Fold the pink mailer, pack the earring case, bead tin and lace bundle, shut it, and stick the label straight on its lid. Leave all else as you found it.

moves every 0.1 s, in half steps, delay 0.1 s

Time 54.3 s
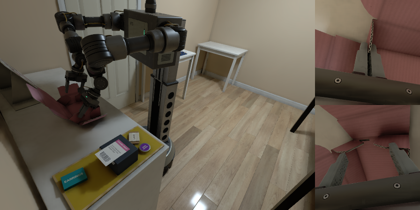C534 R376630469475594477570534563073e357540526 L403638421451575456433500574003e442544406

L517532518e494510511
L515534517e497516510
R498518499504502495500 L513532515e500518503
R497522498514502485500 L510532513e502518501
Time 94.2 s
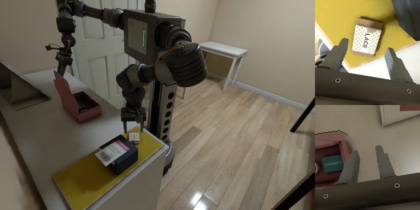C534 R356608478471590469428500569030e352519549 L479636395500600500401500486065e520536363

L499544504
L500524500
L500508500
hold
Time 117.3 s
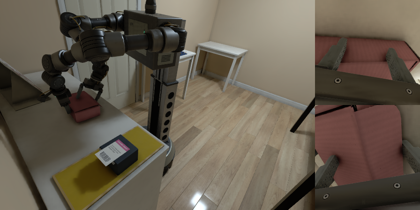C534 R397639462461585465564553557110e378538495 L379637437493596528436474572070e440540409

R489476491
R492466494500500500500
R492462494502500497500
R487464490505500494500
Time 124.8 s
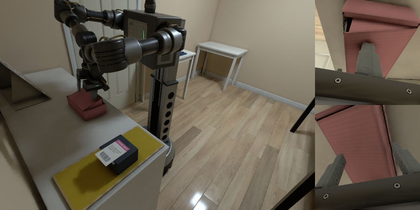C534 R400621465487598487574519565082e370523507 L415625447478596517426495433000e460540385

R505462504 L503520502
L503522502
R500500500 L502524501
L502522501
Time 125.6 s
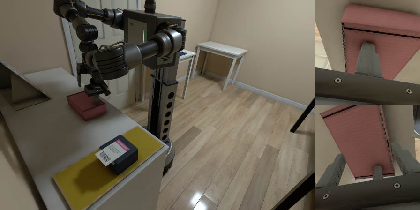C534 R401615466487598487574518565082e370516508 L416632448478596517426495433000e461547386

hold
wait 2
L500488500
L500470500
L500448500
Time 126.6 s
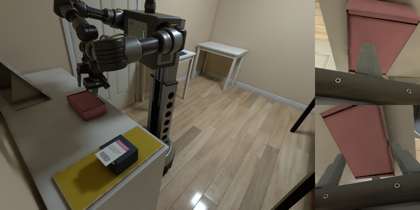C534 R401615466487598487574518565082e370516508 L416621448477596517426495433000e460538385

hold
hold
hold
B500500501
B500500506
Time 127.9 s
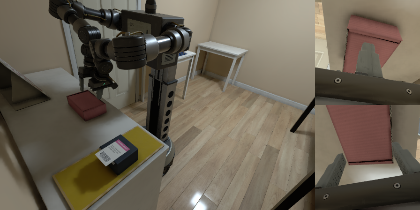C534 R410615453489598486564518575082e373516490 L427618437475596514436495423000e479535381

L503500500 B500500559
B500500564
R503498500 B500500567
B500500571
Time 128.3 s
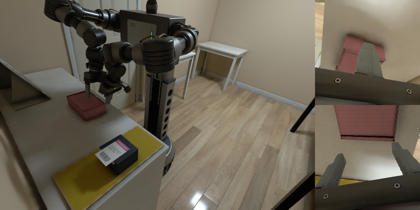C534 R425615437492598484548518586082e383516463 L445618425473596509452495412000e511535381

B500500575
B500500578
B500500581
B500500583
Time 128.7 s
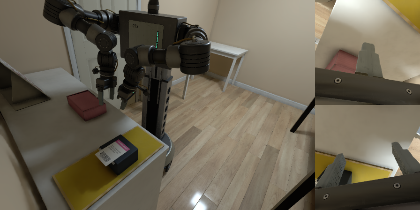C534 R443615424495598482530518594082e394516445 L465618417472596504470495405000e535535385

B500500584
R500500500 B500500587
B500500587
B500500586
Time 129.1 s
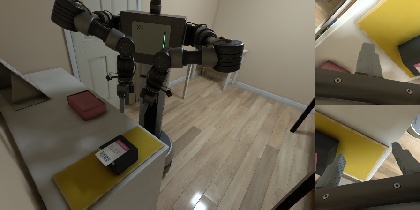C534 R472615413500598482503518598082e423516417 L495618412472596496498495400000e575535404

B500500586
B500500585
B500500585
B500500584
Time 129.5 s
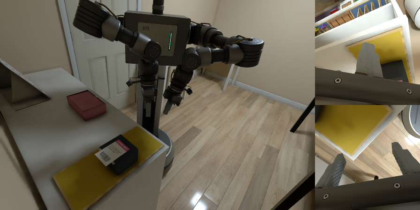C534 R497615410504598482481518596082e444516404 L520618414474596489521495402000e596535421

B500500582
B500500579
B500500574
B500500571
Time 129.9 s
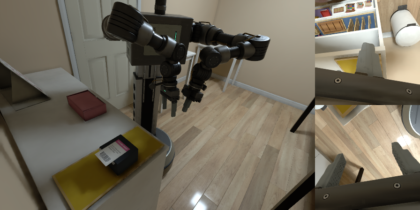C534 R524615413508598484458518589082e474516395 L545618423477596483544495410000e618535448

B500500567
B500500563
B500500559
B500500554
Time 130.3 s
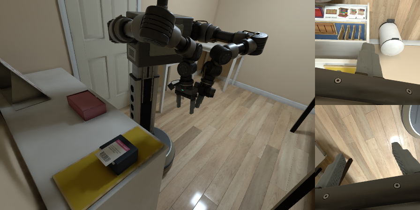C534 R547615422512598486439518577082e506516393 L566618436481596479563495422000e632535480

R497500500 B500500548
B500500543
L498500499 B500500537
B500500531
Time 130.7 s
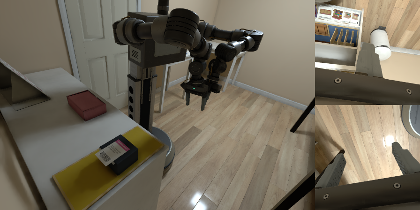C534 R559615429513598487430518569082e519516395 L576618445484596476572495431000e635535494

B500500526
B500500519
R498500499 B500500513
L497500498
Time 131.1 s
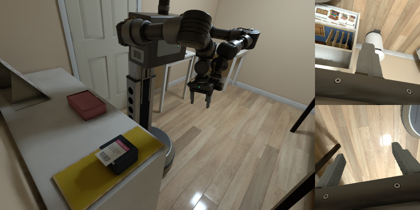C534 R566615434514598489424518563082e529516397 L581618452486596475577495437000e637535505

B505500501
B518500500
B534500500
B547500500
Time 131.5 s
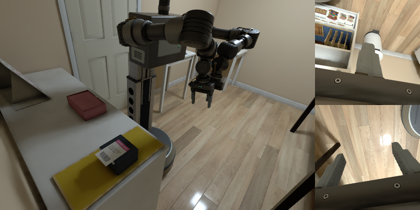C534 R568614433515598488424519562082e532517395 L583617451487596475578494438000e639535504

R509506492 L511506493 B554500499
B557500500
B555500500
R495496504500500500500 B547500500
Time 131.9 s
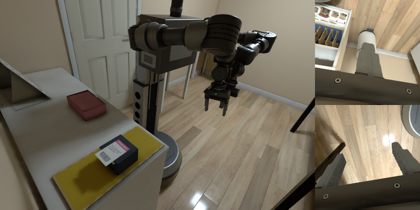C534 R585615417514598489424518562082e548517380 L600618435486596475578495438000e655535489

B534500500
B519500500
hold
B501500500
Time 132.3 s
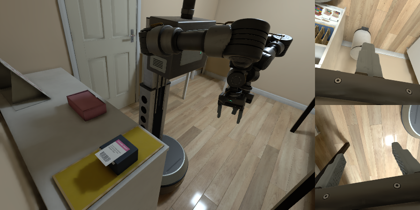C534 R596615405514598489424517562082e559516369 L611618423486596476578495438000e666535478

B501500500
B503500500
B504500500
L502502497 B505500500
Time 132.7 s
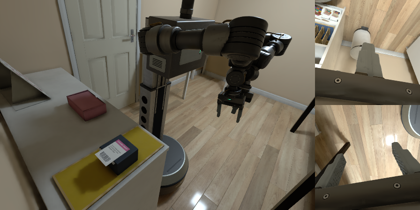C534 R596614406514598489424518562082e560516368 L611618424487596475578495438000e666535477

R500500500 B505500500
B506500500
B507500500
B508500500
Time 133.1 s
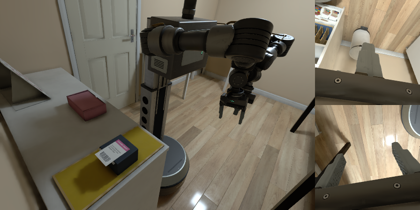C534 R597614404514598489424518562082e561516366 L613617422487596475578495438000e668535475

B508500500
B509500500
B510500500
B510500500
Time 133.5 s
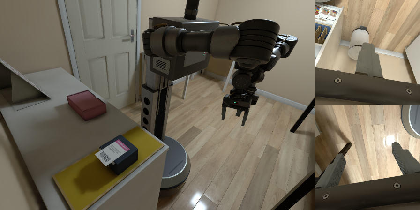C534 R600615402514598489424518562082e563517364 L615618419486596475578495438000e670535473

B510500500
B511500500
B511500500
B511500500
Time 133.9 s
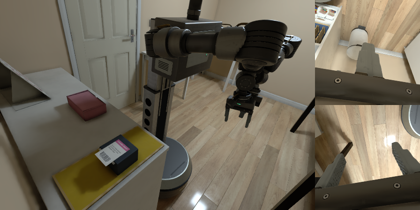C534 R603615398514598489424518562082e566517361 L618618416487596475578495438000e673535470

B511500500
B511500500
B510500500
B510500500
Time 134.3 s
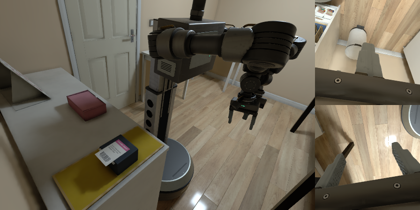C534 R606615395514598489424518562082e570517358 L622618413487596475578495438000e677535467

B510500500
B510500500
B510500500
B509500500
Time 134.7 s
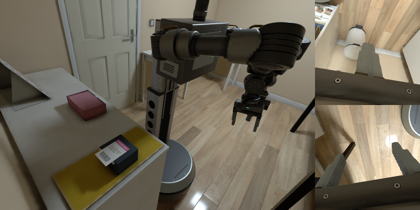C534 R610615392514598489424518562082e574517354 L625618410487596475578495438000e681535463

B509500500
B508500500
B507500500
B506500500
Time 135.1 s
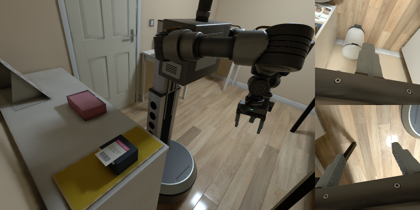C534 R613615389514598489424518562082e576517351 L628618407487596475578495438000e683535460

B505500500
B504500500
B503500500
B503500500
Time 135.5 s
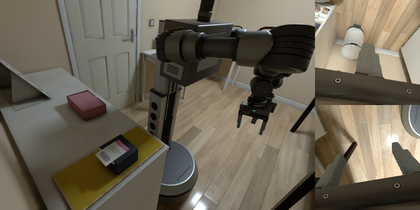C534 R614615388514598489424518562082e577517350 L629618406487596475578495438000e684535459

hold
hold
hold
hold
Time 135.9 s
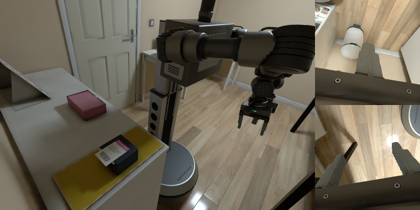C534 R615615387514598489424518562082e578517350 L630618405486596475578495438000e685535459

hold
hold
hold
hold
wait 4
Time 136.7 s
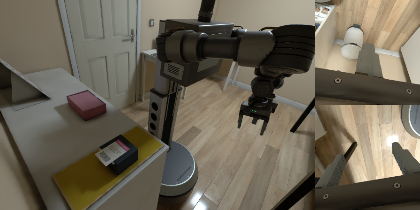C534 R614615387514598489424518562082e578517350 L630618405487596475578495438000e685535459

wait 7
B500500498
B500500492
B500500482
B500500472
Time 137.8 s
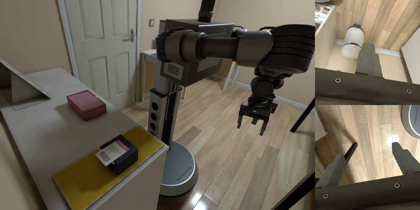C534 R613615386514598488425518564082e575517349 L628618403486596475577495436000e684535456

R497500498 L497500498 B500500462
B500500453
B500500446
B500500439
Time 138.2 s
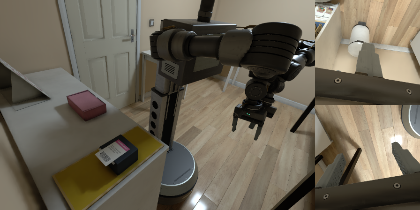C534 R602615379513598487433518572082e563517347 L619618394483596477569495428000e682535443

R498500499 L498500499 B500500433
B500500426
B500500423
L497498500 B500500420
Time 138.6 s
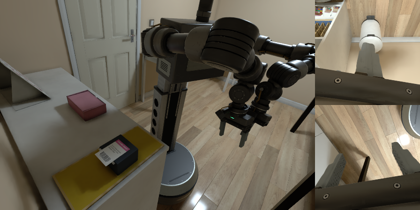C534 R578615368509598485452518586082e530517346 L599618379478596482550495414000e670535409

B500500419
R499498502 B500500418
B500500419
B500500421
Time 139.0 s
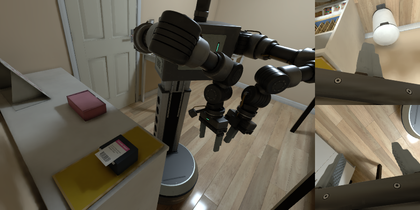C534 R555615363506598483471518594082e507517351 L577618370475596487531495405000e656535387

B500500425
B500500429
R502500501 L502500501 B500500435
B500500441
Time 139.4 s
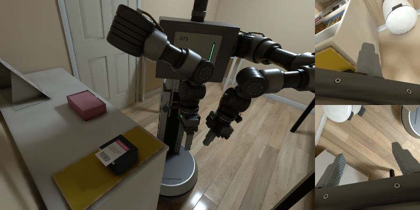C534 R528615364502598482494518598082e475517366 L551618365473596493507495400000e628535360

B500500449
B500500457
B500500466
R503500500 L503500500 B500500476
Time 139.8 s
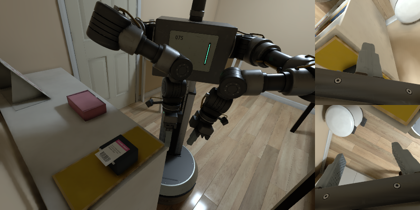C534 R514615367499598482507518598082e464517374 L538618365472596497494495400000e615535352

B500500486
R504498501 L504500501
hold
hold
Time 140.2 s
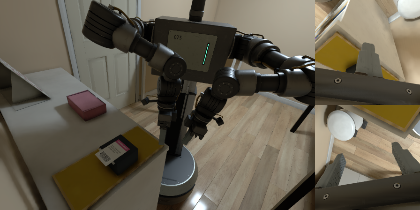C534 R511615368499598482510518598082e460516378 L534618365472596498491495401000e609535349

R500500500
hold
hold
hold
R474500495492488497518
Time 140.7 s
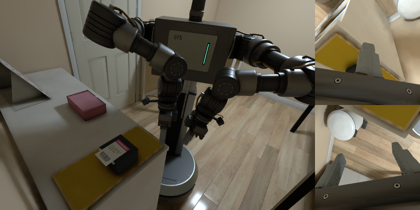C534 R511615368499598482510518598082e460517378 L535618365472596498491495401000e610535349

R442498490486474492500
R408496485478462486500
R387496483472454484500
R379494483471450482500
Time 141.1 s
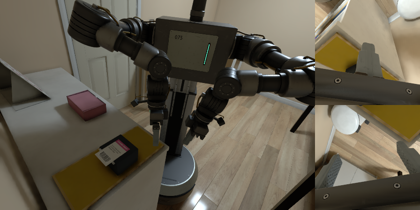C534 R501614366508596473495527596100e442518383 L535618365472596498491495401000e610535349

R381492481469446484500e303558654
R384490484469446484500e335558671
R384490484469448484500e371554673
R381490484468448483500e408540659
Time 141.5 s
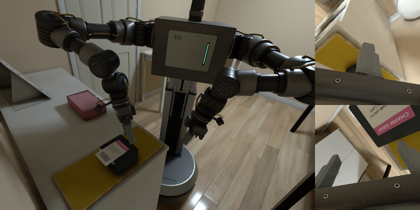C534 R476613362532587462466548581100e401530413 L534618365472596498491495401000e610535349

R380490485468446483500e441526626
R383488485468446483500
R387488486469448484500
R405492489474458488500
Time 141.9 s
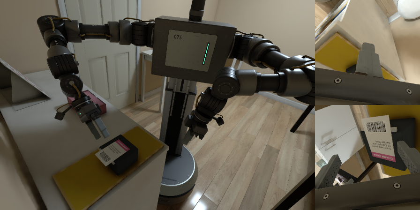C534 R448610358560570461447571546100e387537441 L534618365472596497491495401000e610535349

R429492491480468490500
R464496495489482494500
hold
hold
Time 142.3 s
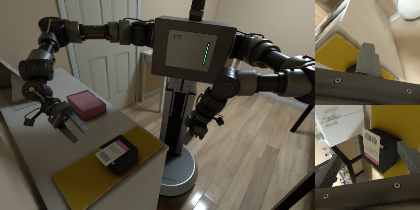C534 R435609357571562466444579526100e387538441 L534618365472596498491495401000e610535349

R503500502500500500500
hold
R502504501500498497460
R513518503489490481460
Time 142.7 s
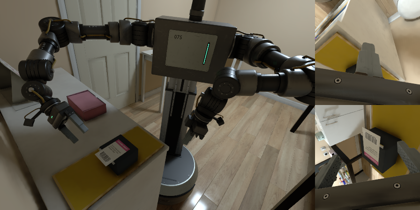C534 R435609357571561466444579526100e387538441 L535618365472596498491495401000e610535349

R525534504480482464460
R526554505471476452500
R523562500469474448460
R526566495471472452460
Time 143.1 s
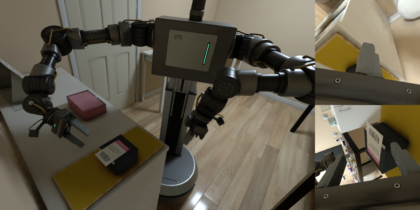C534 R439615357586540469461592509072e389549438 L535618365472596497491495401000e610535349

R534560488476472459473
R547538478486476476500
R558516467496480492500
R554498463500486500500
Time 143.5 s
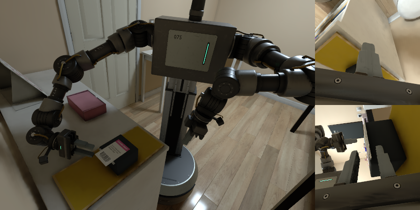C534 R446628355598509484489599489030e403574424 L534618365472596498491495401000e610535349

R543498470502490501500
R523498483502494501500
hold
hold
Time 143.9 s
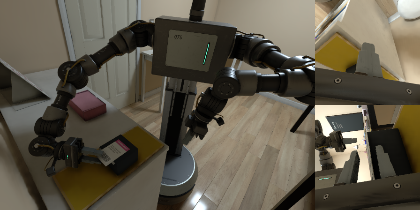C534 R455627349599510492489599489030e411576415 L535618365472596498491495401000e610535349

hold
R500500500500500500470
hold
hold
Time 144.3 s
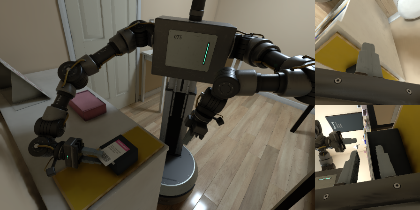C534 R454627349599510492489599489030e411576415 L535618365472596498491495401000e610535349

hold
hold
hold
hold
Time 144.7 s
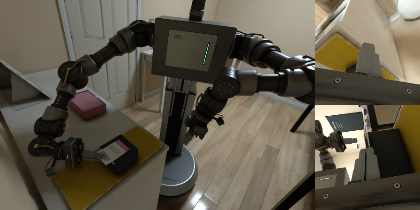C534 R454627349599509492490599489000e411576415 L535618365472596497491495401000e610535349

hold
R502496501
R502482501
R500458500
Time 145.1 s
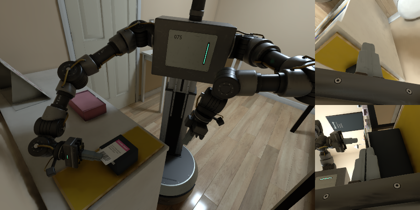C534 R455626349599509492490599489000e410575415 L534618365472596498491495401000e610535349

R500434500
R500426500
R500436500
R500456500
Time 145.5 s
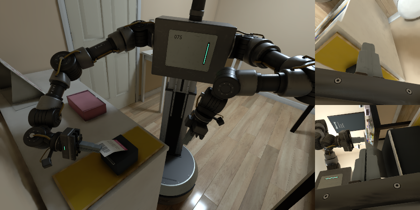C534 R455613349599510492489599489000e404567418 L535618365472596498491495401000e610535349

R500480500
hold
hold
hold
